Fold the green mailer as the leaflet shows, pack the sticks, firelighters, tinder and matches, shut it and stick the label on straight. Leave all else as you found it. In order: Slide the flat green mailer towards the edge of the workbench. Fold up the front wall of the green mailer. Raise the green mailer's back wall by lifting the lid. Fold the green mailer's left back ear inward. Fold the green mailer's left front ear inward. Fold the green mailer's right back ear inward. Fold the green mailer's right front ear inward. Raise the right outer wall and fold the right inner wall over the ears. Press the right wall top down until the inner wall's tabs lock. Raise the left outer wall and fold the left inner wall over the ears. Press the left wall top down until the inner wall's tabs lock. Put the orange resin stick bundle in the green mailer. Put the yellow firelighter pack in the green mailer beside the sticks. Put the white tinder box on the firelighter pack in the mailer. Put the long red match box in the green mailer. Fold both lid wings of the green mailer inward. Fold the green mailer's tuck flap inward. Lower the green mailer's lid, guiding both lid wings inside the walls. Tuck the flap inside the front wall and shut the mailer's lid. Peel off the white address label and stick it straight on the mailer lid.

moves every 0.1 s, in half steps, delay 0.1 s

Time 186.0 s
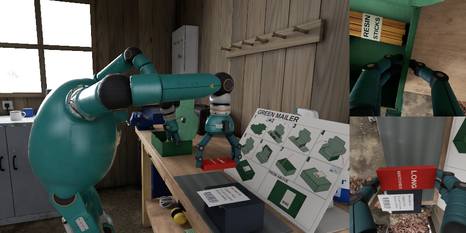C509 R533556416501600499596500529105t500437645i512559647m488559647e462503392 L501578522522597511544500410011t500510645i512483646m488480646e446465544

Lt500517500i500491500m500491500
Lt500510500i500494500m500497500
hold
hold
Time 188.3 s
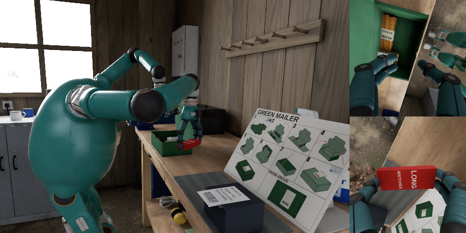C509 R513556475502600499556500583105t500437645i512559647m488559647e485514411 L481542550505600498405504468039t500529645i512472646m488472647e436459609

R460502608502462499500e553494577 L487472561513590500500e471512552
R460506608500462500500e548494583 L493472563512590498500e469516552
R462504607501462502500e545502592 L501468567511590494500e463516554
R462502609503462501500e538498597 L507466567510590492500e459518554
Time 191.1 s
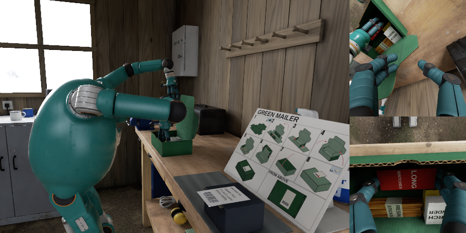C509 R487583550501600500469500595105t500437645i512559647m488559647e500527477 L501527595522595480545508589039t500529645i512472646m488472647e421479638

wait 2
Rt500505501i500497501m500497501
Rt500501500i500500501m500500501
Rt500498500i500501500m500501500
Rt500497500i500502500m500502500
Rt500496500i500503500m500503500
Rt500497500i500504500m500504500
hold
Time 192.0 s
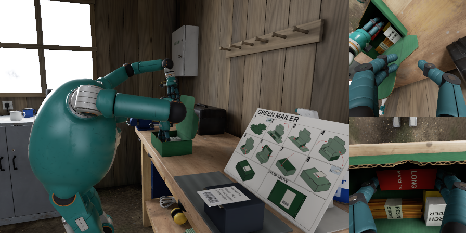C509 R487583550501600501469500595113t500433645i512563647m488562647e500527476 L501527595522595480545509589039t500529645i512472646m488472647e421479638

Rt500500501
Rt500501501
hold
R500482500t500501500m500501500
R500450500
R500446500
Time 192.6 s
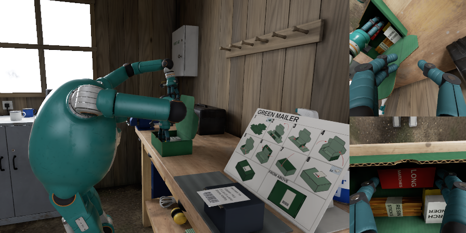C509 R487578550501600501469500595115t500433646i512565647m488565647e500524477 L501527595522595480545508589039t500529645i512472646m488472647e421479638

R500472500
hold
hold
hold
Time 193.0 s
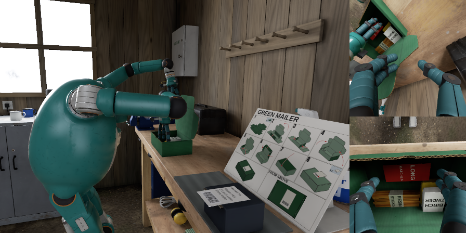C509 R487575550501600501469500595115t500433646i512565647m488566647e500522477 L501527595522595480545509589039t500529645i512472646m488472647e421479638

R500476500t500509500i500493500m500493500
R500450500t500512500i500489500m500489500e501466502
R500442500t500511500i500489500m500489500e501458502
R501444497500498500500t500507500i500489500m500490500
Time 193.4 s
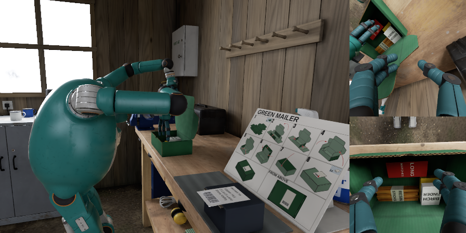C509 R487568550501600501469500595098t500442646i512557647m488558647e500519477 L501527595522595480545508589039t500529645i512472646m488472647e421479638

R503444497499498498500t500504500i500489500m500489500
R507442496497496497500t500504500i500489500m500489500
R515444489495488491500t500506500i500489500m500489500e497442499
R523446482493482485500t500508500i500489500m500489500e495428491
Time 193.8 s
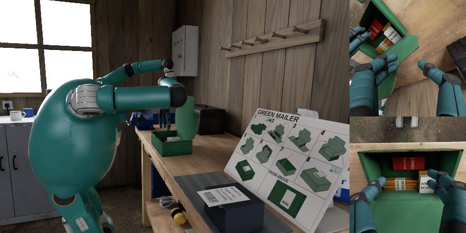C509 R488555549503600499466501594080t500448646i512545647m488546647e500511477 L501527595522595480545509589039t500529645i512472646m488472647e421479638

R528446476491478484500t500509500i500488500m500489500e492422488
R529448474490476482500t500509500i500488500m500488500e489432487
R529450474489474480500t500508500i500495500m500495500e489442485
R531448473489474480500t500511500i500495500m500494500e485436480
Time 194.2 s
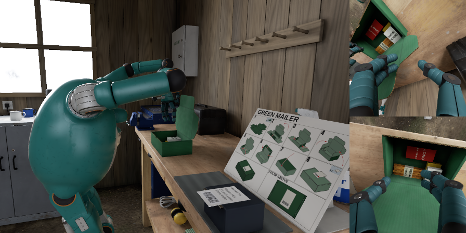C509 R495543544517598494451513586057t500458646i512532647m488533647e499495475 L501527595522595480545508589039t500529645i512472646m488472647e421479638

R535452472492474484500t500512500e487448475
R537452471495474485500t500503499i500494499m500495499
R539456470496474489500t500513497i500487497m500487497
R542460469500474494500t500505499i500497499m500496499
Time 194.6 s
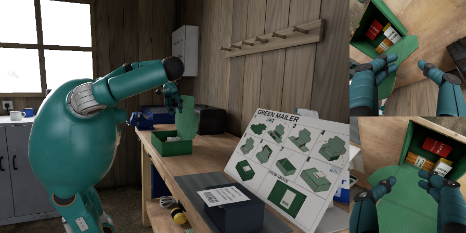C509 R504531537531595495435525572039t500469645i512525646m488526646e496483466 L501527595522595480545509589039t500529645i512472646m488472647e421479638

R550472467509472501500t500513497i500494498m500493498
R556482465516472511500t500497501i500506501m500506501
R560488464521474518500i500506501
R562492465524474522500
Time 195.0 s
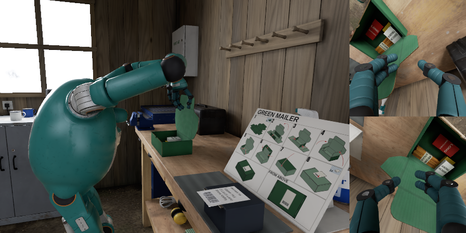C509 R516526529524596511420513559034t500474645i512525646m488525646e497487451 L501527595522595480545508589039t500529645i512472646m488472647e421479638

R563496467525474523500
R560500470525476523500
R538502481516484516500
R513500494506494504500
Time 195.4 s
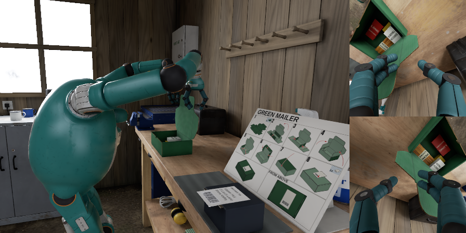C509 R527526523506596528412492546040t500471645i512528646m488528646e497494442 L501527595522595480545508589039t500529645i512472646m488472647e421479638

R498498501
hold
R498506501 L502504499
R501528508498502501500e503506503 L509526495499500503500
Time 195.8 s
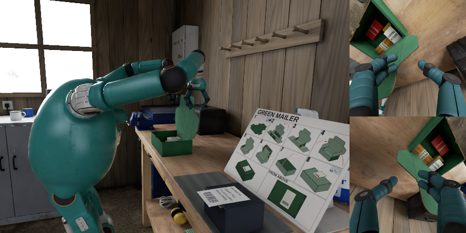C509 R527526523506595529411492545040t500471645i512528646m488528646e497495441 L501527595522595480545508589039t500529645i512472646m488472647e421479638

R503550516499502503500e505514509 L516550492499500504500
R502558520499504503500 L520560491499500504500
R500552519498510501500 L518554490499496504500
R492538513494530500500 L507540489502474506500
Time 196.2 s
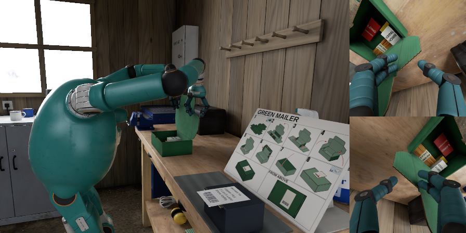C509 R527538527505596527413491549040t500471645i512528646m488528646e498499443 L505539593519596479543511589039t500529645i512472646m488472647e426483637

R488516508490550501500 L498518486508450506500e511480484
R484504508488560502500 L492506484511440507500e515468474
R481508506486562502500 L491506484509438510500e518474473
R480506509486562502500 L491506484508436510500e520478472
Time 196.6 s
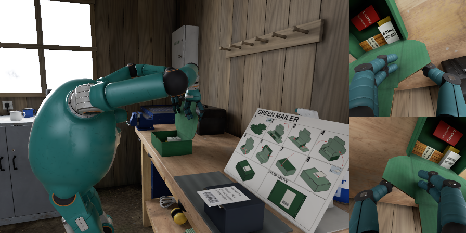C509 R524540528513598517436495577041t500470645i512528646m488528646e499497447 L504542590519598492509506599040t500529645i512472646m488472647e428479634

R478512511491562503500 L489512480508436510500e525480468
R475512513499554504500t500505499i500497499m500497499 L487514475499442504500e517488480
R471508514514542504500t500509498i500494499m500494499 L484510470489454497500t500495499i500503500m500503500e494492500
R468500511535518505500t500512497i500492498m500492498 L480502473470480485500t500492498i500505499m500505499e459506535
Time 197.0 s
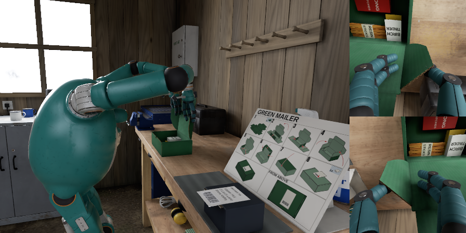C509 R519542531515598510477494597038t500470645i512526646m488525645e499495452 L500544585516599500462506592039t500530645i512473646m488475646e431475629

R470496506552494506500i500494499m500495499 L477498476453506473500t500490498i500506499
R473498502560486503500t500499501i500505502m500505502 L477498482447514467500t500491498
R478498503564488502500t500496502i500507502m500507502 L483498487445512468500t500501501i500496501m500495501
R482498508564492502500t500495502e466552404 L490500482445508468500t500504501
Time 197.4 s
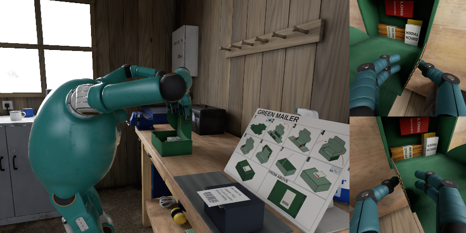C509 R513541532511586550472454584037t500472645i512525646m488525646e495504430 L496543581536586464473547584031t500526645i512477645m488478645e414483643

R484500514558496504500t500498501e469548424 L495500478450502468500
R489502512537498503500 L499500485470500480500t500502501
R497498505509500501500 L501498496492500496500
R508474493477502499500t500502499 L501474508521498514500t500499500
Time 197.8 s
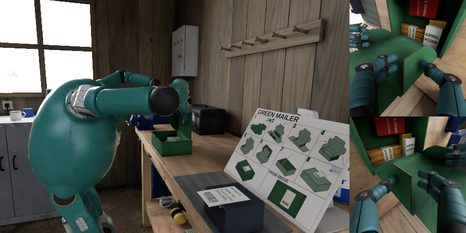C509 R510541534509570571472433569043t500468647i512528647m488528647e491510421 L496542578547570446482568571042t500532646i512473646m488473646e405489648

R513454481449504498500t500503499 L497454522545498529500t500497500e541440465
R512444479440504497500t500504499 L493448530552500531500e544436460
R513444487444504497500 L488460533545504523500t500496499e535452465
R516438510456504495500t500503499 L475484540527520506500
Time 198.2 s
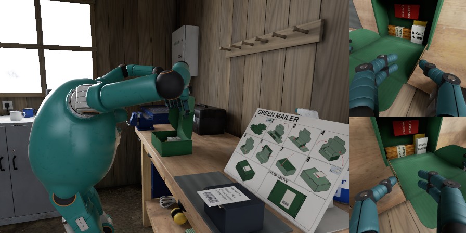C509 R513530530511591539474465590040t500471646i512528647m488528647e496495436 L494533584531591472473536589040t500530646i512473646m488473646e413478641

R519430532470502493500 L461506547508540487500
R521424550480500492500t500499500 L451522554496552476500t500501500
R521422558484498490500t500499500 L445530552491558472500t500501500
R523428564485498488500 L444536533490564470500
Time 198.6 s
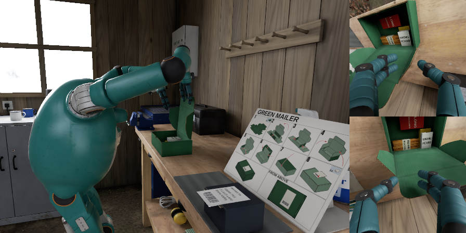C509 R517514539516596523472482594039t500471645i512528647m488528647e496484457 L484537594533586461512538592039t500529645i512473646m488473646e396485649

R527440569485498488500 L443544512489566468500
R530468572486498490500e474466606 L441556481489564468500
R531494574488498489500 L438562453489564468500
R526506567491500490500 L436566441490564470500
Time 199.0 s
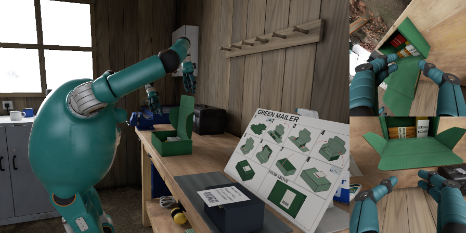C509 R523507555523596513470495595039t500471645i512528647m488528647e491477481 L470548590528574439561535571039t500529645i512473646m488473646e384492651

R521512552493500492500 L439566438490562470500
R513522532496500493500 L446564433491556473500e523520505
R504534513497500497500 L456558430492548477500e541522503
R499544503 L470552428494538481500
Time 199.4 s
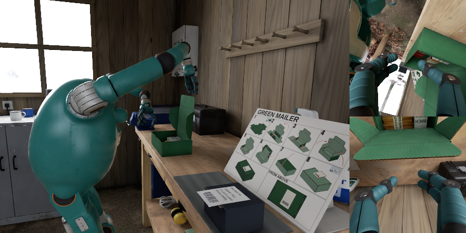C509 R526511563527596508470500595039t500471645i512528647m488528647e488479491 L458562575514564425590523536039t500529645i512473646m488473646e389496653

R497546499 L478550427496530487500
R497530499 L482548426496526489500e558556502
L482544432496522489500e549562501
L489526459497512492500
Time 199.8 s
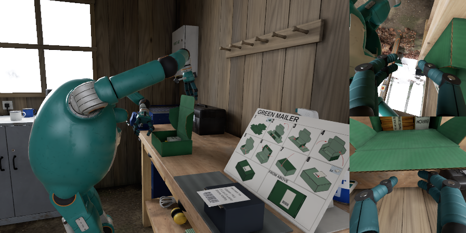C509 R526518563527596508470500595039t500471645i512528647m488528647e490481489 L453572559504560420597515516039t500529645i512473646m488473646e401507653

L498508486
hold
hold
hold
hold
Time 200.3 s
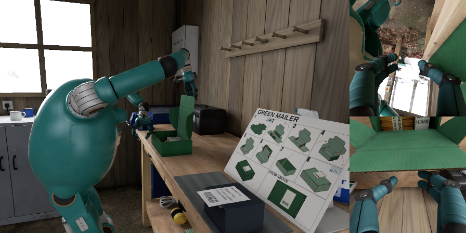C509 R526518563527596508470500595039t500471645i512528647m488528647e490482489 L453573557504560420598514515039t500529645i512473646m488473646e402509653

L501500502
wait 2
R470496491 L508500504
R440494484499500503500 L513500506500502500500
R430496479499500504500e505484469 L515500506
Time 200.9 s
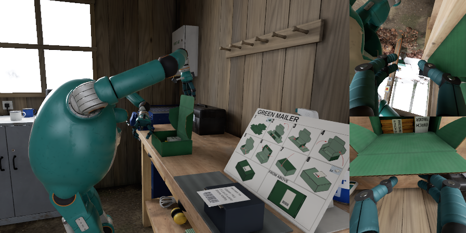C509 R521517562527596508470500595039t500471645i512528647m488528647e491481487 L454573558503560420598514515039t500529645i512473646m488473646e402509653

R432502478499502504500 L517500507
R432508478498500507500
R432512480498500507500
R434520480496500508500
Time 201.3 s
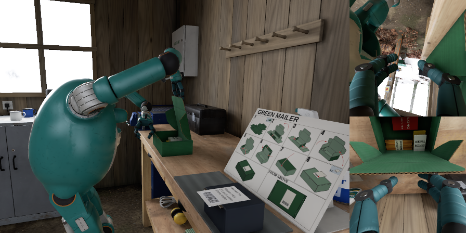C509 R506518557524597508470500595039t500471645i512528647m488528647e492479481 L456573559503560420598514514039t500528645i512473646m488473646e403509653

R435526481497500509500
R439534482497500511500
R444544483496500514500e508514491
R453550484492498515500 Lt500502501
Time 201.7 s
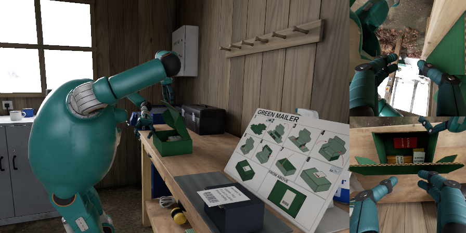C509 R491525552516598506471499596039t500471645i512528646m488528647e494481477 L456573559503560420598514514037t500527645i512473646m488473646e403509653

R462550487492498515500 Lt500504501
R472548490494498515500
R484542495496500512500
R496540499496500512500 Lt500501500
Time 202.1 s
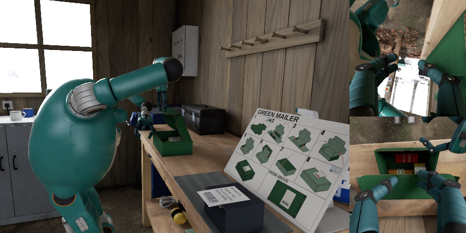C509 R484533550507600503470499595039t500471645i512528647m488527646e495485477 L456573559503560420598513514039t500529646i512473646m488473646e403509653

R508542504496498512500
R509528503496500508500
R507514502m500502501
hold
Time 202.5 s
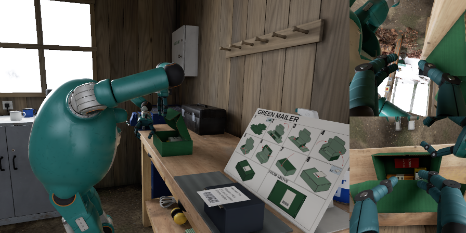C509 R484539550501600501470499595039t500471645i512528647m488527646e497490477 L456573559503560420598514514040t500530646i512473646m488473646e403509653

Rm500503501 Lt500500499
R502496499t500496500i500504500m500507501 L499496503t500504499i500496500m500496500e492508503
R492462490m500508501 L482476523498502501500t500505499e460500507
R484426478500496500500m500508501 L468452544500506500500t500503500m500496500
